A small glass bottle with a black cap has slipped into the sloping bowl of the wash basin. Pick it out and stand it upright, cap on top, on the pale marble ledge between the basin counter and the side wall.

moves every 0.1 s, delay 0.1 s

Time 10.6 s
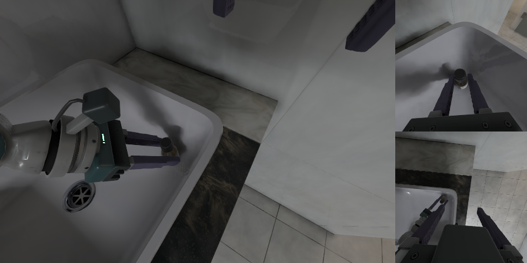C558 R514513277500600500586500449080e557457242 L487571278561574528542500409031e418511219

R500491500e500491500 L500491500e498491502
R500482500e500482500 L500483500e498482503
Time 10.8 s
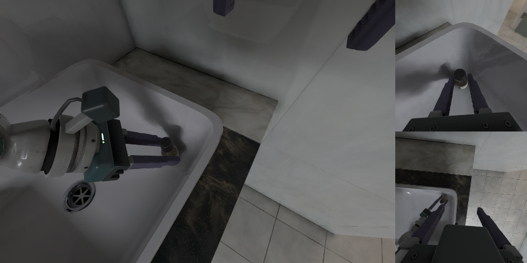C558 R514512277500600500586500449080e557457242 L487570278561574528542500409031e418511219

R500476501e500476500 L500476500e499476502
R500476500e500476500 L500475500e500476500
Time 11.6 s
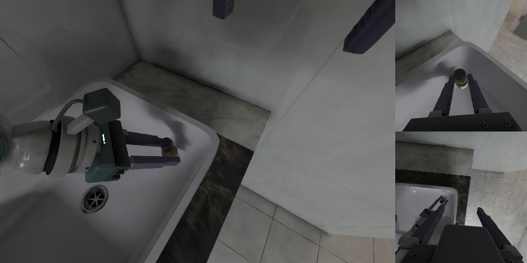C558 R514513277500600500586500449080e557457242 L487571278561574528541500409031e417511219

hold
L500499500
L500488501
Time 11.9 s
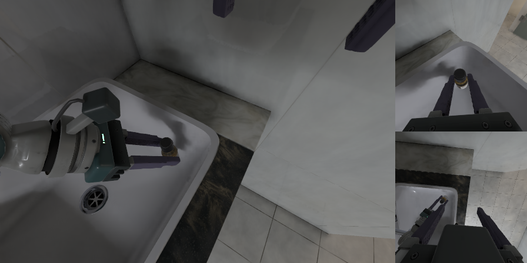C558 R514513277500600500586500449080e557457242 L487571278561574528542500409031e417511219

L501474503
L505460509500503500500
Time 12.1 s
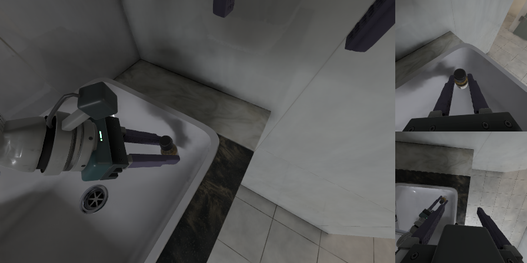C558 R514513277500600500586500449080e557457242 L487568278561574528541500409031e417511219

L510453516500506499500
L517456529500507499500
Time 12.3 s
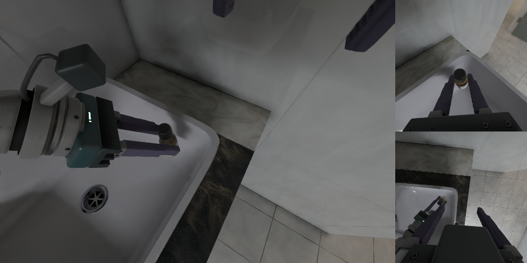C558 R514513277500600500586500449080e557457242 L488560280561574526539500408031e416511220

L522466539500508500500
L526480548500508500500
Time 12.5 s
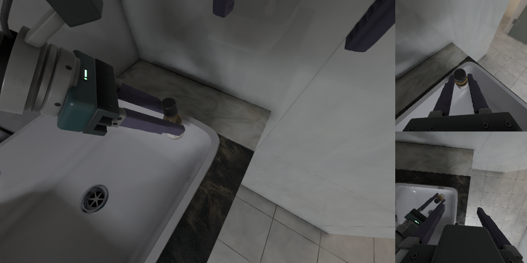C558 R514513277500600500586500449080e557457242 L492551286563574523535500406031e417514228

L527490551500508500500
L527502551500508500500
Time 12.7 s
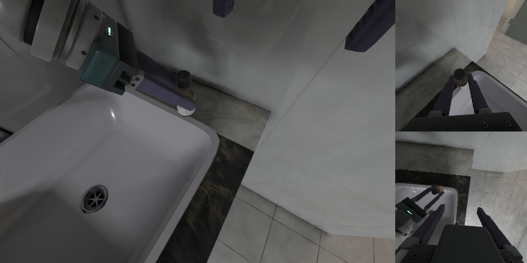C558 R514513277500600500586500449080e557457242 L497548296564574519529500404031e422517241

L526511550501508500500
L524524546501508499500
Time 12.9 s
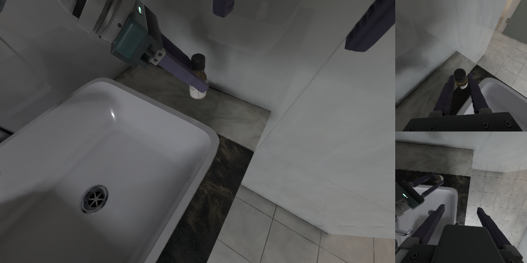C558 R514513277500600500586500449080e557457242 L502549307565575515523499403031e428517253

L522534540501507499500
L517544531501506500500
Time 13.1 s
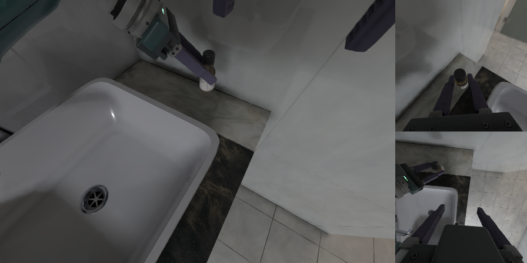C558 R514513277500600500586500449080e557457242 L507554315566574511517499401031e434516262

L512548523501504500500
L507545514
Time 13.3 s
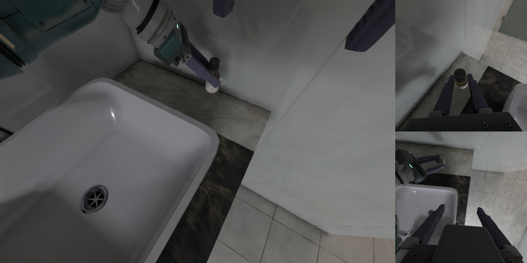C558 R514513277500600500586500449080e557457242 L510563321567574508513499401031e441514268

L504538509501500501500
L501525504
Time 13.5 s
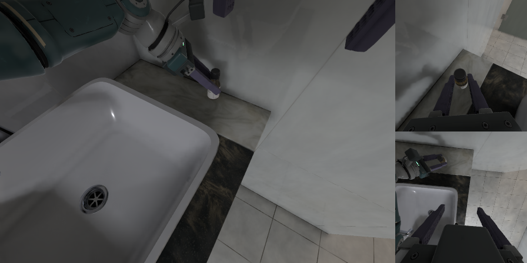C558 R514513277500600500586500449080e557457242 L512571324568573507512499401031e446512271

hold
hold
